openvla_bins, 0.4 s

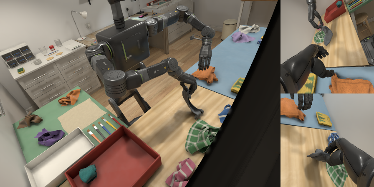R 278 -20 947, 16 76 63, 99 -14 -7, 2, tips 17 42 122, 21 59 125, 4 58 125, -13 54 122, -28 56 109. L 429 -193 1131, 14 80 59, 39 -59 70, 60, tips 15 -9 124, 21 -84 125, 4 -84 125, -13 -85 122, -28 -87 109. Base. Camera 1619, -17 -75 -64

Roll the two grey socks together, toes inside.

105 148 145 124 105 131 0 128 128 128 128 128 128 128 128 128 128 127 128 128 128 128 128 128 128 128 128 128 159 128 128 128 128 128 128 128 128 128 128 128 128 128 128 128 128 128 128
